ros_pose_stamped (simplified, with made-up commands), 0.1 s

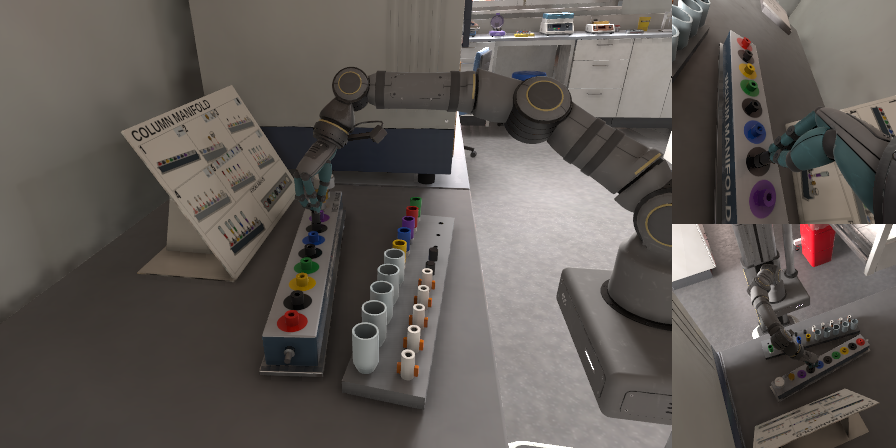R 627 -23 104, 1 0 -100, 61 79 1, 0, tips 12 34 104, 20 41 105, 5 41 104. Base. Camera 431 689 431, 19 -87 -44, -98 -20 -4
pose: {position: {x: 0.6272, y: -0.0228, z: 0.1041}, orientation: {x: 0.320, y: 0.947, z: 0.003, w: 0.002}}
gripper: {position: 0.0000}
thumb: {thumb_x: 0.0124, thumb_y: 0.0339, thumb_z: 0.1044}
index: {index_x: 0.0198, index_y: 0.0410, index_z: 0.1052}
middle: {middle_x: 0.0051, middle_y: 0.0407, middle_z: 0.1044}
base: {forward: 0.0000, left: 0.0000, turn_left: 0.000}

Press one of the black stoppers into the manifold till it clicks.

pose: {position: {x: 0.6263, y: -0.0236, z: 0.0895}, orientation: {x: 0.320, y: 0.947, z: 0.001, w: -0.001}}
thumb: {thumb_x: 0.0135, thumb_y: 0.0397, thumb_z: 0.1025}
index: {index_x: 0.0188, index_y: 0.0364, index_z: 0.1033}
middle: {middle_x: 0.0055, middle_y: 0.0402, middle_z: 0.1040}
base: {forward: 0.0001, left: 0.0001, turn_left: 0.000}
